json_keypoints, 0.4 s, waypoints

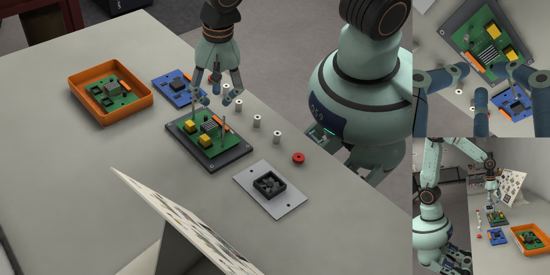R 385 -2 136, 1 0 -100, 48 -88 1, 31, tips 0 -24 146, 21 12 146, -20 12 146. Base. Camera 751 629 732, -34 -63 -70, -88 48 0
{"arm": {"points": [383.1, -1.6, 256.3, 372.3, 20.9, 136.2, 396.8, -24.2, 136.5], "thumb": [0.0, -23.8, 146.2], "index": [20.8, 11.9, 146.4], "middle": [-20.2, 11.6, 146.2]}, "base": [0.0, 0.0, 0.000]}

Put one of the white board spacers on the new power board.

{"arm": {"points": [325.7, -37.7, 240.4, 301.3, -31.3, 120.3, 350.6, -45.3, 120.5], "index": [20.5, 11.8, 146.3], "middle": [-21.0, 11.4, 146.3]}}
